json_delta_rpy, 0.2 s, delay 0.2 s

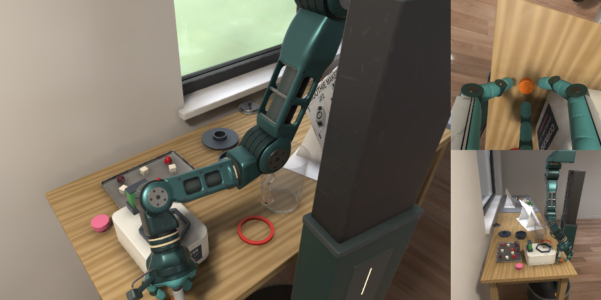R -11 393 34, 0 0 -100, 100 -9 0, 47, tips 0 -32 152, 28 16 152, -28 16 153. Base. Camera -451 487 742, 72 -36 -59, -46 -89 -2

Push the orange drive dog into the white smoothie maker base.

{"arm": {"position": {"x": 0.0, "y": 0.3, "z": -3.8}, "grip": 0.15, "thumb": {"thumb_x": 0.0, "thumb_y": 8.2, "thumb_z": 0.0}, "index": {"index_x": -7.0, "index_y": -4.0, "index_z": 0.0}, "middle": {"middle_x": 7.2, "middle_y": -4.2, "middle_z": 0.1}}}
